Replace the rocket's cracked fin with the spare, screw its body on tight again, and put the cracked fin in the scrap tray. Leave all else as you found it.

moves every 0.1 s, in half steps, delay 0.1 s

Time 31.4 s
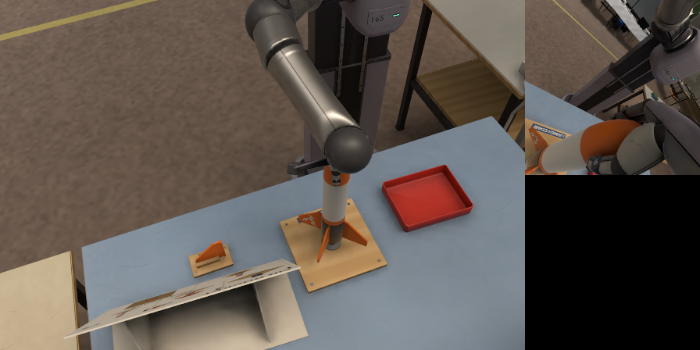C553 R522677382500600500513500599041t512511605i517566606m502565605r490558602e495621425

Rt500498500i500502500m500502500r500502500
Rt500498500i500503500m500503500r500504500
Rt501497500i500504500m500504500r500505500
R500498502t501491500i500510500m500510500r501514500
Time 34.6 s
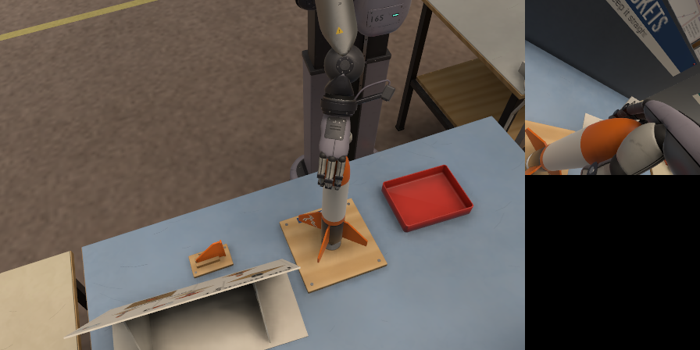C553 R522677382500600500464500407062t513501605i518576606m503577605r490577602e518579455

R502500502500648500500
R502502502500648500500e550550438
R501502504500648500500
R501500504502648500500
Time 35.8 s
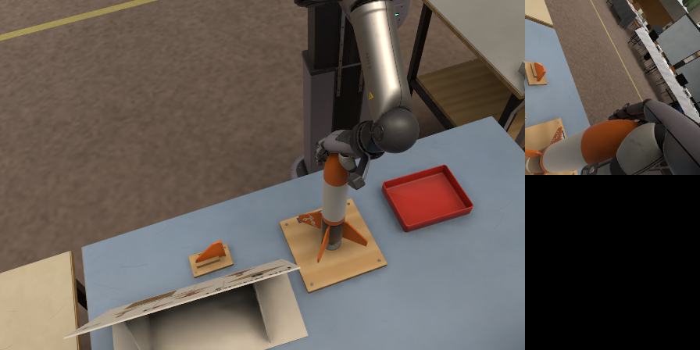C553 R521677382500600500433500574062t513501605i518576606m503577605r490577602e532601432

hold
Rt500504500i500497500m500495500r500495500
hold
Rt500504500m500495500
Rt500504500i500497500m500495500r500495500
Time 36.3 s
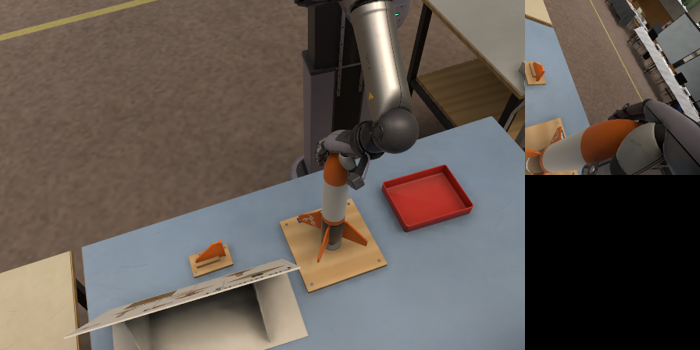C553 R521677382500600500433500574057t513504605i518574606m503574605r490573602e532601432

Rt500504500i500497500m500495500r500495500
Rt500504500i500497500m500495500r500495500
Rt500504500i500497500m500495500r500495500
Rt500504500i500496500m500495500r500495500
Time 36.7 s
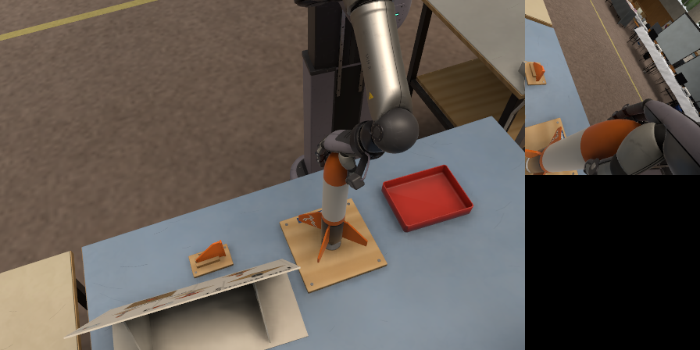C553 R521677382500600500433500574049t513508605i518571606m503568605r490568602e532601432

Rt500499500m500499500r500495500
Ri500496500r500495500
Ri500495500r500495500
Ri500494500r500495500
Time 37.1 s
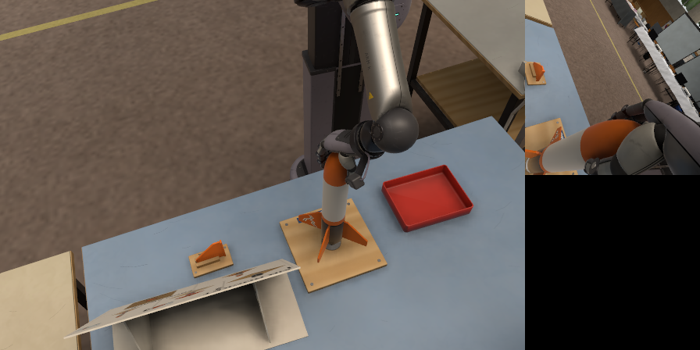C553 R521677382500600500433500574047t513508605i518568606m503567606r490562602e532601432

Rt500508499i500496499m500497499r500501500
Rt501521497i499490498m500494498r500502500
Rt502532493i499483496m500490498
Rt502532492i499481496m500490498
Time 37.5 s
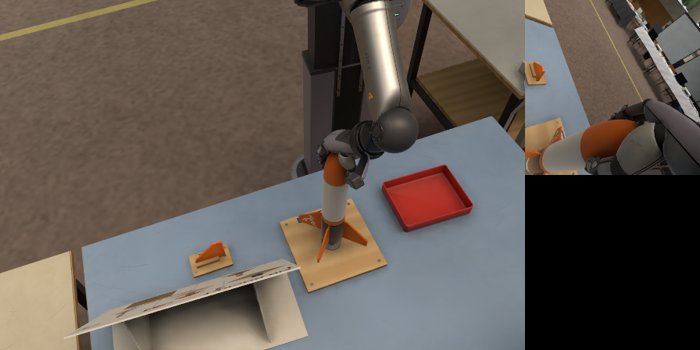C553 R521677382500600500433500574043t513510604i518566605m503566605r490561602e532601432

R501498504500494500500t502533491i499479495m501487497r500498500
R501498504500470500500i499478495r500497500
R503498504500440500500e507472525
R502498502500404500500
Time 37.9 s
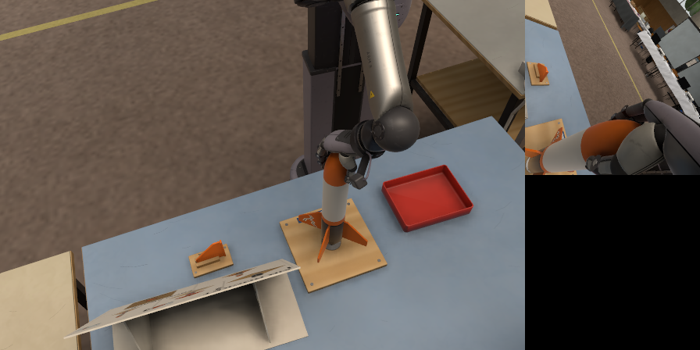C553 R521677382500600500427500569041t513511605i517565605m503566605r490559602e532600432

R504498501500378500500e504442556
R504498501500362500500
R505498503500356502500i500479495r500495499e484432570
R505498503500354502500
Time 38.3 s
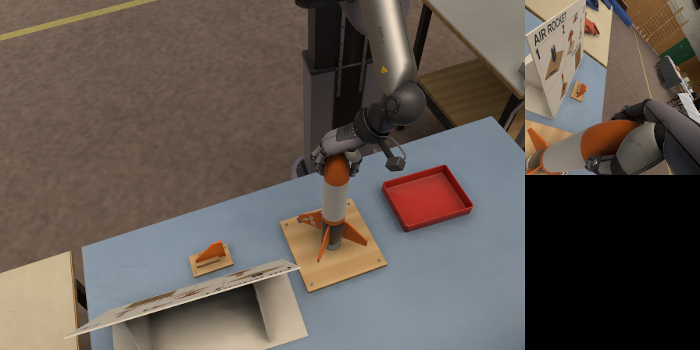C553 R522677381500600500400500509041t514511605i517565605m503565605r490559602e533592440

R505498505500352500500e457442567
R505498505500352500500t501534491r500501500
R505498505500354500500e436460552
R505498505500354500500
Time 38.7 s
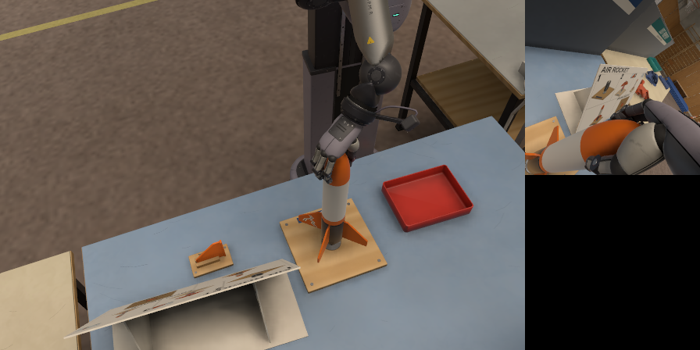C553 R522677381500600500426500433041t514511605i518565606m503565605r489558602e527583451

R505498507500360500500t500533490r500498499e414484528
R503498508500376498500e406496517
R501498508500396498500r501496499e370514509
R501498506500410498500e320544504
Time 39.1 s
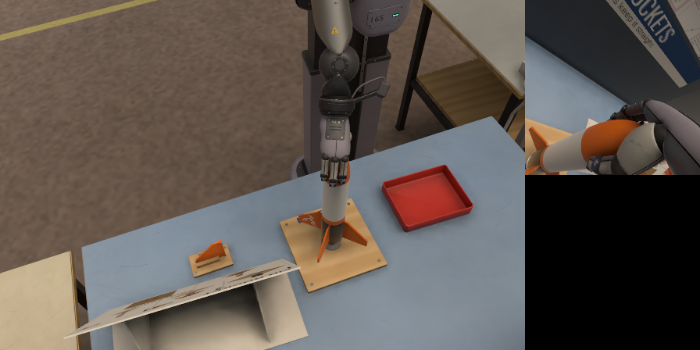C553 R523677382500600500492500400041t512512604i518565606m503566605r489558602e515579456

R499498506498416500500
R499498506500416500500e277624503
R499498506500412500500
R501498506502406500500
